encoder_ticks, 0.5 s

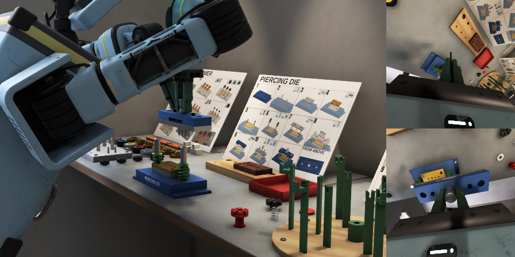R joints 151 21 -93 106 117 -91 79, 423 -45 216, 0 -1 -100, 8 -100 1, 24. L joints 136 52 -82 117 -82 81 -80, 497 173 197, 27 -28 -92, 49 -78 38, 4. Torso joints 325. Base. Camera -185 -1345 384, 43 89 -15, 90 -44 0
3768,2292,991,3251,3383,1018,2949,24,3600,2637,1111,3377,1117,2973,1138,4,325,0,0,2048

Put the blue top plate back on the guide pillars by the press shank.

3760,2153,995,3157,3380,1040,2990,0,3508,2808,1151,3501,994,2689,1205,0,325,0,0,2048
